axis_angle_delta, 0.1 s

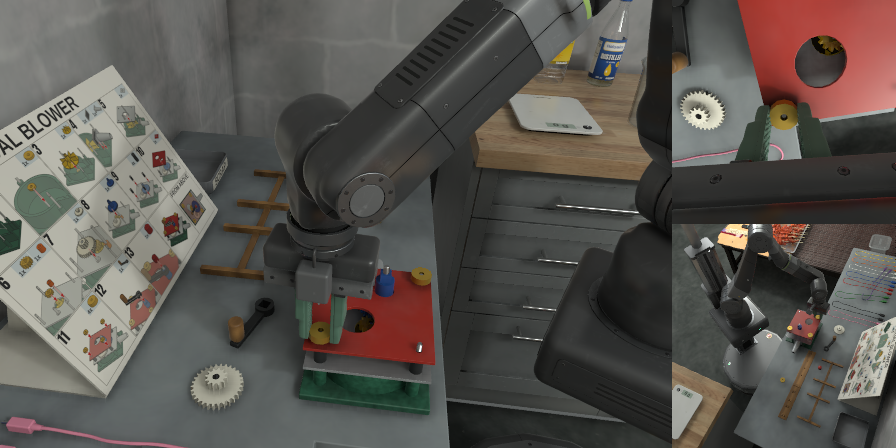R 378 329 103, 0 0 -100, -92 -39 0, 24. Base. Camera 145 662 514, 46 -70 -55, -82 -57 3

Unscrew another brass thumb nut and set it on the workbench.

position: 0.0 0.0 -0.1; rotation: 0.00 0.00 1.00 28.3; gripper: 0.0
base: 0.0 0.0 0.0
